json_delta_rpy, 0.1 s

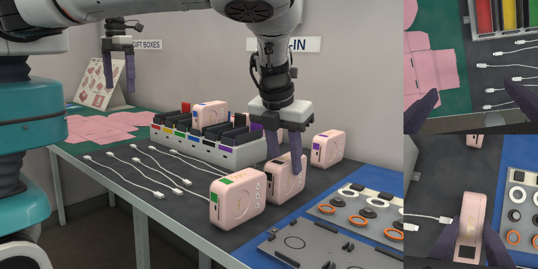R 505 -393 77, 34 1 -94, 2 -100 0, 41. L 441 220 208, 0 0 -100, 0 -100 0, 128. Base. Camera -113 -740 349, 67 68 -28, 71 -70 0

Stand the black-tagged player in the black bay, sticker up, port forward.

{"right": {"position": {"x": -0.1, "y": -0.2, "z": 8.4}, "rotation": {"roll": 0.1, "pitch": -0.1, "yaw": -0.2}, "grip": 0.25}}
